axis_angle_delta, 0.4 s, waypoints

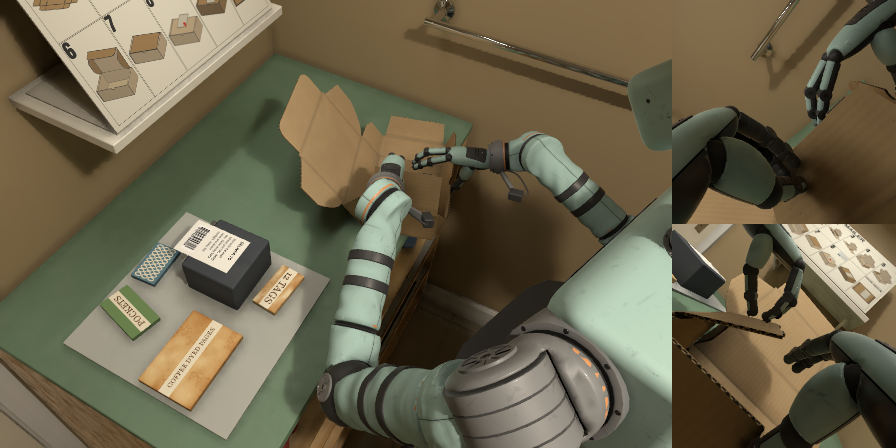R 470 -182 898, 45 35 -82, 63 53 57, 81, tips 13 -10 103, 18 89 104, 4 89 105. L 495 -80 934, 31 -35 -88, -58 67 -47, 5, tips 13 -31 104, 18 -49 105, 3 -48 105. Base. Camera 23 495 1695, 47 -43 -77, -65 -76 3

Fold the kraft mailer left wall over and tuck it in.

right position: -1.9 0.7 1.4; rotation: 0.38 -0.88 0.30 20.6; gripper: 8.0; thumb: 0.0 -0.1 0.0; index: 0.0 0.0 0.0; middle: 0.0 0.0 0.0
left position: 0.0 0.0 -0.1; rotation: 0.87 -0.25 0.44 0.1; gripper: 0.5; thumb: 0.0 0.1 0.1; index: 0.0 0.0 0.0
base: 0.0 0.0 0.0
